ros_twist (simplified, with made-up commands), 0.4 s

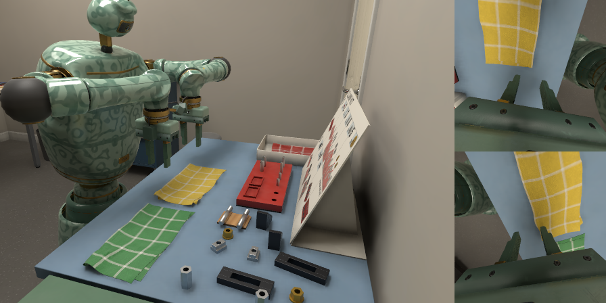R 452 -189 85, -1 0 -100, 100 0 -1, 42. L 453 1 85, 1 -1 -100, -100 1 -1, 42. Base. Camera 937 -874 430, -35 87 -36, 92 38 2

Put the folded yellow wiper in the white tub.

right_twist: {linear: {x: 0.000, y: 0.000, z: 0.000}, angular: {x: 0.00, y: 0.00, z: 0.00}}
right_gripper: {position: 0.042}
left_twist: {linear: {x: 0.000, y: 0.000, z: 0.000}, angular: {x: 0.00, y: 0.00, z: 0.00}}
left_gripper: {position: 0.042}
cmd_vel: {linear: {x: 0.009, y: -0.144}, angular: {z: 0.187}}
